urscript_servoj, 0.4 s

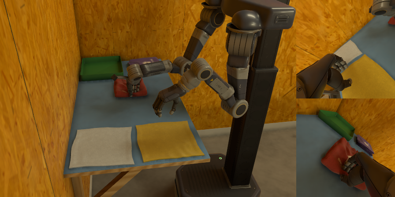R joints -24 38 -5 56 -39 -108 105, 526 -137 817, 1 -13 -99, 9 -99 13, 14, tips 15 30 125, 21 60 126, 4 58 125, -13 56 122, -28 59 109. L joints 63 -2 -41 135 14 -93 -17, 378 260 943, 9 0 -100, -100 0 -9, 35, tips 15 -22 124, 21 -72 126, 4 -72 126, -13 -72 121, -28 -74 109. Torso joints 599. Base. Camera 505 1215 1564, -5 -86 -50, -100 6 -1
servoj([-0.4197, 0.6612, -0.0894, 0.9738, -0.6884, -1.8923, 1.8275]) # right
rq_move(219) # right
set_thumb([0.015, 0.030, 0.125]) # right
set_index([0.021, 0.060, 0.126]) # right
set_middle([0.004, 0.058, 0.125]) # right
set_ring([-0.013, 0.056, 0.122]) # right
set_little([-0.028, 0.059, 0.109]) # right
servoj([1.0968, -0.0397, -0.7092, 2.3528, 0.2393, -1.6265, -0.2975]) # left
rq_move(162) # left
set_thumb([0.015, -0.022, 0.124]) # left
set_index([0.021, -0.072, 0.126]) # left
set_middle([0.004, -0.072, 0.126]) # left
set_ring([-0.013, -0.072, 0.121]) # left
set_little([-0.028, -0.074, 0.109]) # left
set_torso([0.599])
set_base([0.000, 0.000, 0.0000])

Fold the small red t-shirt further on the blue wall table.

servoj([-0.4187, 0.6595, -0.0878, 0.9690, -0.6853, -1.8858, 1.8304]) # right
rq_move(255) # right
set_thumb([0.015, 0.039, 0.125]) # right
set_index([0.021, 0.050, 0.126]) # right
set_middle([0.004, 0.050, 0.126]) # right
set_ring([-0.013, 0.047, 0.122]) # right
set_little([-0.028, 0.051, 0.109]) # right
servoj([1.0963, -0.0377, -0.7100, 2.3516, 0.2392, -1.6267, -0.2957]) # left
rq_move(161) # left
set_middle([0.004, -0.071, 0.125]) # left
set_base([0.000, 0.000, 0.0001])
